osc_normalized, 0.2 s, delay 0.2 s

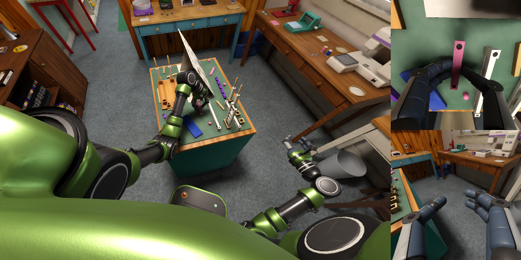R 515 -362 135, 96 -8 -27, -8 -100 2, 34, tips 0 -26 145, 12 25 146, -12 25 146. L 632 156 56, 0 -1 -100, 46 -89 1, 12, tips 0 15 144, 12 -13 146, -12 -14 146. Base. Camera 96 19 735, 47 15 -87, 30 -96 0

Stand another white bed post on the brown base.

[0.054, 0.101, 0.001, -0.001, 0.030, 0.063, 0.47, 0.000, 0.000, 0.000, 0.000, 0.000, 0.000, 0.000, 0.000, 0.000, -0.019, 0.034, 0.080, 0.010, -0.054, -0.042, 1.00, 0.000, 0.000, 0.000, 0.000, 0.000, 0.000, 0.000, 0.000, 0.000, 0.000, 0.000, 0.000]
